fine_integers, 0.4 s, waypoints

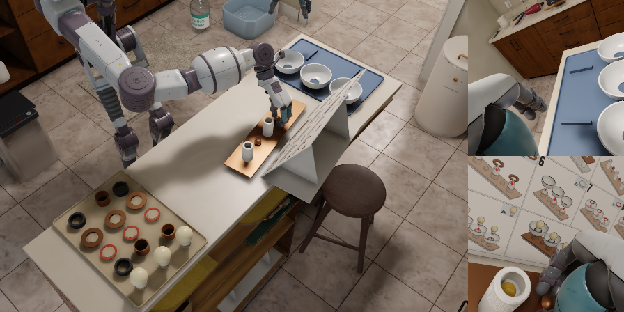R 710 292 42, -1 0 -100, 99 -11 -1, 19, tips 21 39 152, 33 76 153, 9 79 154. L 382 615 192, 0 -1 -100, -70 -71 0, 119, tips 22 14 152, 34 -130 153, 9 -130 155. Camera 1558 -550 1267, -50 38 -78, 60 80 0
71033,29201,4179,-23346,-20991,114,1866,2142,3866,15225,3349,7625,15345,891,7920,15409,38156,61478,19226,29019,-11938,98,11900,2187,1351,15159,3390,-13011,15344,871,-12977,15479

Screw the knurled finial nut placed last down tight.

70930,28883,4305,-13246,-28401,28,2273,2144,3571,15328,3352,8046,15442,902,8023,15400,38191,61284,19400,29031,-12046,21,11900,2181,1359,15155,3372,-13048,15414,867,-12994,15477
